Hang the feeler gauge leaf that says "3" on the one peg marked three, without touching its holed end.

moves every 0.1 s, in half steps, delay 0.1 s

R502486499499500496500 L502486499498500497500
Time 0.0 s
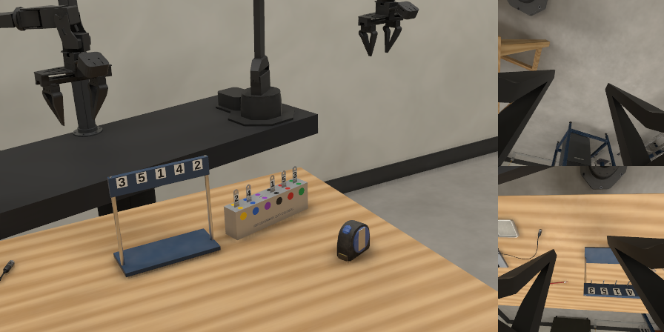C522 R408598557498600501578501562066 L588601690498600501578501562066

R504486502493498490500 L493488490494502494500
R509488506483496482500 L479488475486508490500
R515490512470492469500 L455492446473514484500
R523492521458486458500 L430494412460522479500
R531494522453480450500 L411502384447528475500
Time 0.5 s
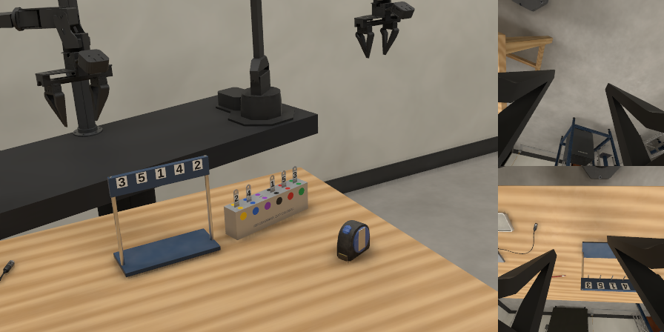C522 R410599558506599491577501564066 L584602686501600494580503559066

R536496522451474444500 L402508368440528475500
R538496518453470443500 L397508365437526477500
R540498517457466442494 L395506366436522480496
R540500517460460443500 L393508367439518483500
R539502520465454444496 L395510370442514485497
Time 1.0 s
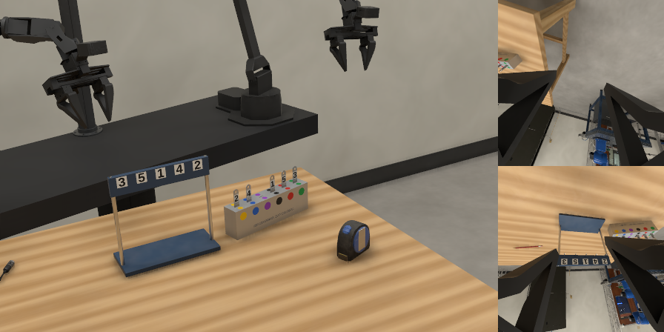C522 R417602562542584466564498577060 L565606661510589456590511541062

R542502520471448445500 L398518371448512491500
R544500519476446449495 L404526372455510494495
R544504519482444454500 L403530370462506496500
R542514516487446466495 L399532365465502497494
R539518515491446472500 L397528362468498495500
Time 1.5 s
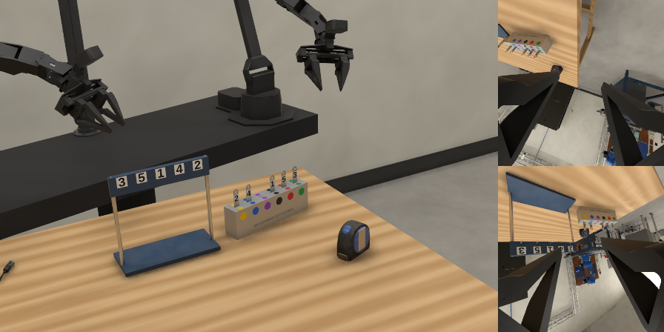C522 R426605565577559475533497594046 L546611635509570430594518530048

R538520518493448476496 L399518361470496494495
R535516517495452477500 L411512376474492493500
R530508516496460479500 L436506406480492494500
R524506515498466482500 L465494437484492494500
R522504515499472484500
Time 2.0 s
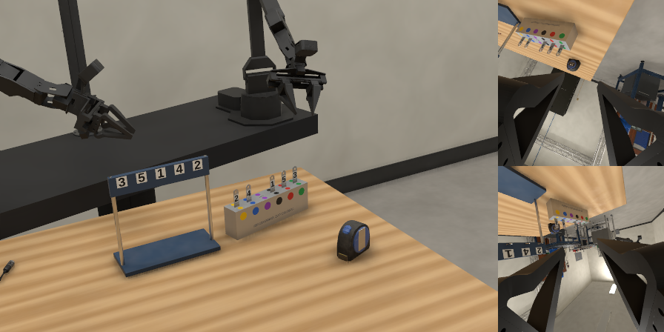C522 R433610569589546500500499600042 L527618612513558420594519529043

R514502510500478488500
hold
hold
L500480488
R502492499501500497500
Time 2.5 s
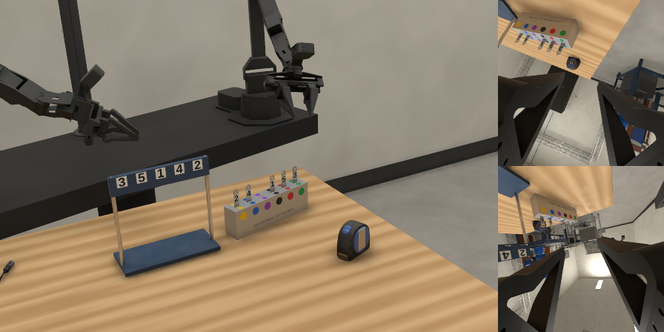C522 R435611571591541511488499599042 L527618610516557419593519532043

hold
hold
hold
L499482484493500497500
L500490471495496496500
L500500452495488492500
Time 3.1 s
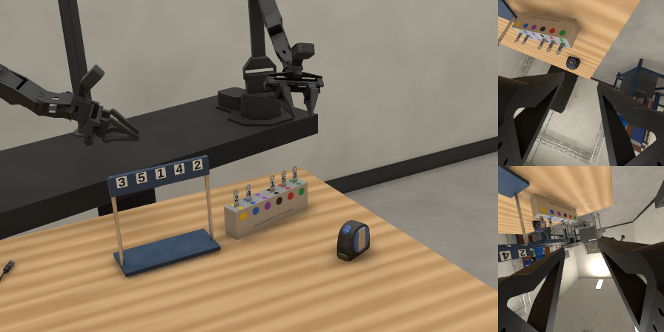C522 R435611571591541511489499599042 L527619610516557420593519532043

L497512430496480486500
L489524411495472482500
L477534403493468478500
L462540403488464474500
L450540409484466472500
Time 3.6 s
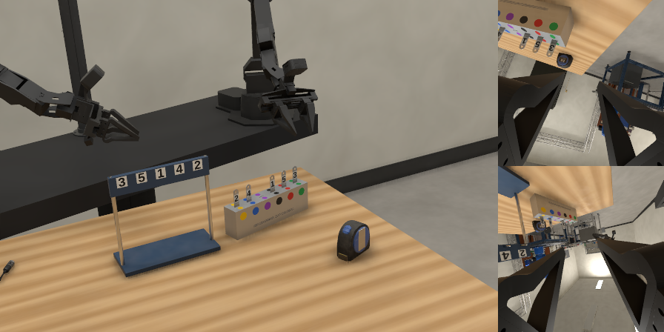C522 R435611571591541511489499599042 L526626597535554424588510547043

L438536421481468472500
L435528437480474473500
L441518455480480477500
L454506470482486483500
hold
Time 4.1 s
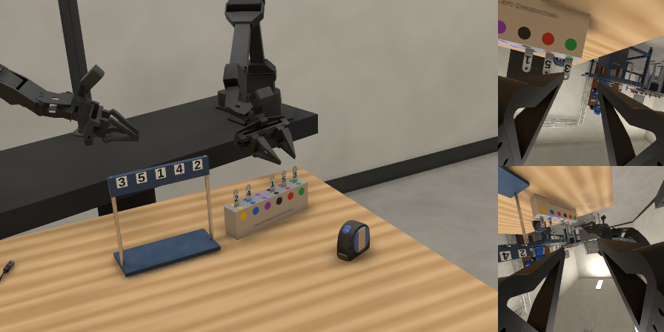C522 R435611571591541511489499599042 L515637585557540428579499562043

hold
hold
hold
R510486501499496496497
R517484503500490493500 L495480489
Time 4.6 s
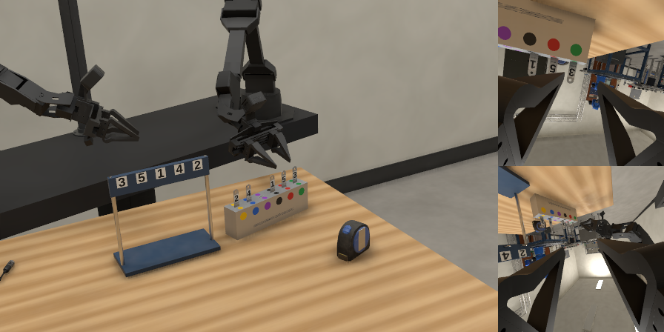C522 R435611571591541511489499599042 L513638585560536429577498564043

R523484506502478492500
R528484506502468489500
R530488506502460489500
R530492509501456490500
R531492511501454490500
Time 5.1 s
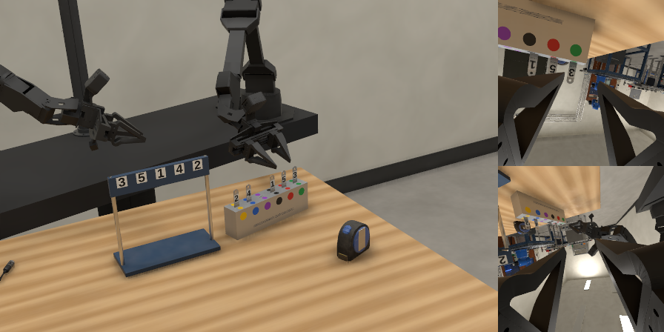C522 R438612573588538528471498596039 L513638585560536429577498564043

R530492514501454490500
R528492510502456489500
R526492507502462492500
R521490503502470492500
R516488499501480494500
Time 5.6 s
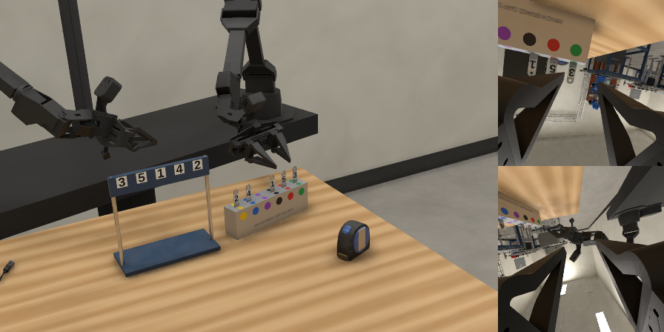C522 R442615575577535553444498583039 L513638585560536429577498564043

hold
R509482496
hold
hold
L503482476493500500492
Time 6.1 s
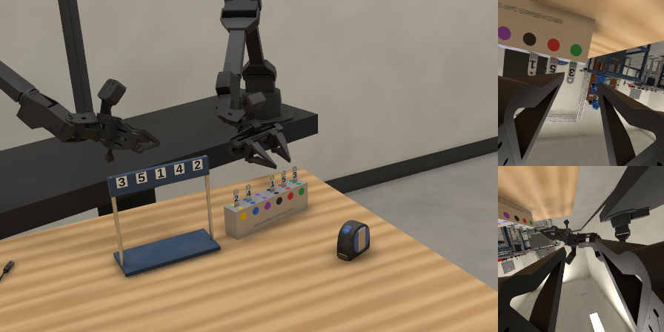C522 R443615576574534558438498579039 L513638585560536429577498564043

L510488465491500501487
L519492449489500502500
L527494439488498503496
L530490440
L525488447489500502500
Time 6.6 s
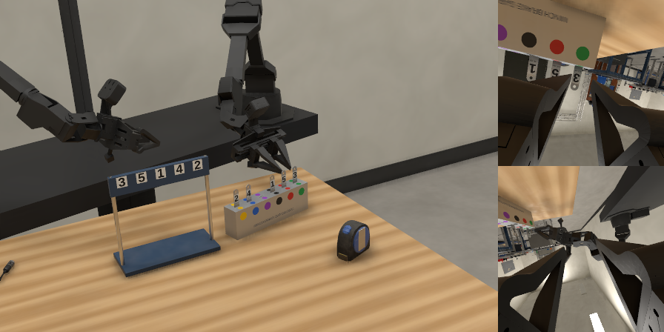C522 R443615576574534558438498579039 L515640579560535428577500564026

L520484461
L516480470
L510478479493500500500
hold
hold
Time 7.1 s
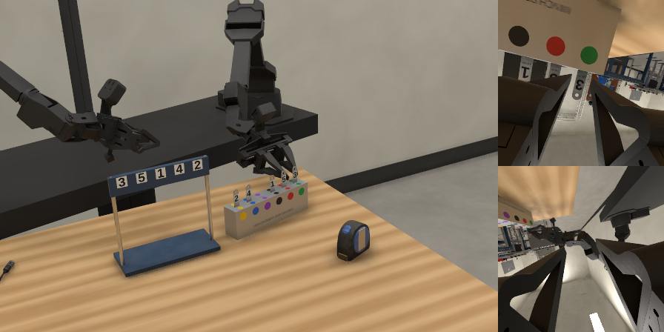C522 R443615576574534558438498579039 L518641574559534427577502564026

hold
L506478487
L508478483494500499497
L513480480
L516480477493498500500
L516480477
L514480481493498500496
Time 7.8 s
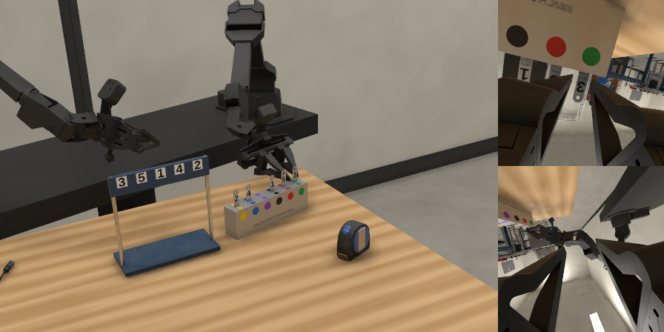C522 R443615576574534558438498579039 L519642572559534427577502564023

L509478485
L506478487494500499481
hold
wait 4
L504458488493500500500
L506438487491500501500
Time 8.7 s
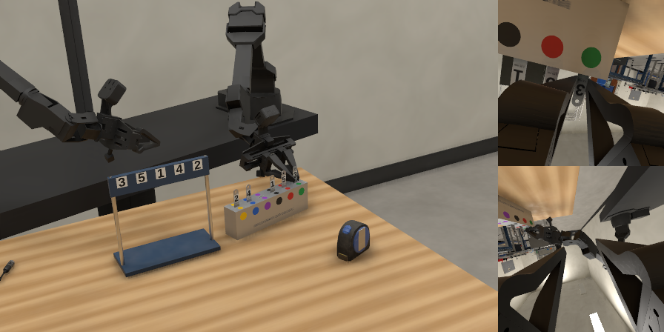C522 R443615576574534558438498579039 L520642571560534427577502564012

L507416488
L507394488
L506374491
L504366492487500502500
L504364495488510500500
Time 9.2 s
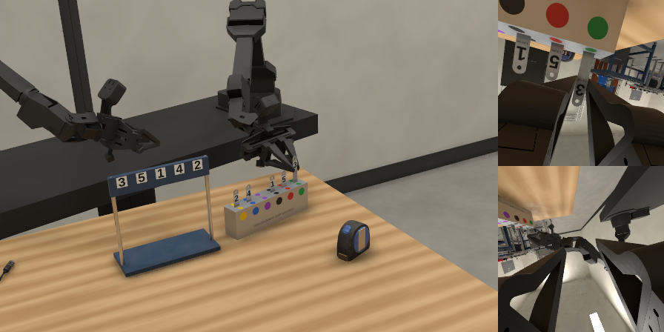C522 R443615576574534558438498579039 L520634571559535428577501564013

L503364498490524499500
L500368500490542499500
L494378506491558497500
L489394509491562497500
L484408513493560497500
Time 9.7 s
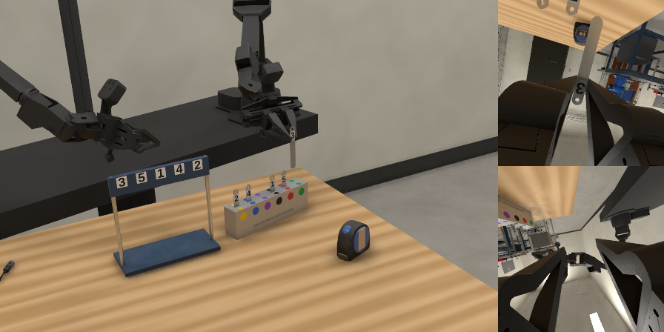C522 R443615576574534558438498579039 L519616571540533415590504544012

L480424513495554496500
L478436514496546493500
L483444514496538491500
L486448512497532488500
L485448510494530487500
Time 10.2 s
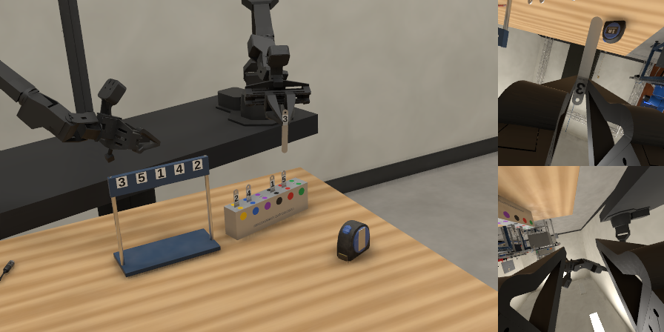C522 R443615576574534558438498579039 L514609573510533406599507513012

L481446510492532488500
L469442511491538487500
L456438512490546488500
L432444516491556487500
L399458518492568488500
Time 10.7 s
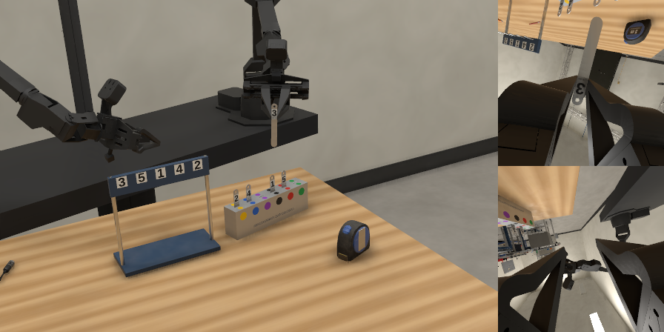C522 R443615576574534558438498579039 L508606574488532406599506490012

L370468521493574490500
L349472525493576493500
L333482526495572496500
L322486524496568498500
L324486520494560499500
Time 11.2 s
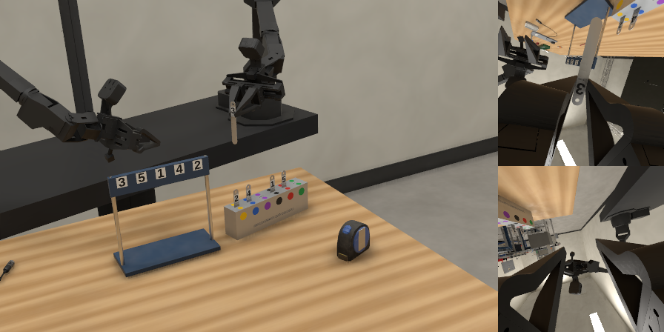C522 R443615576574534558438498579039 L483605579448533421584502445012

L338488516494550499500
L363488511496540501500
L397486508496528501500
L432484502494518502500
L463480498
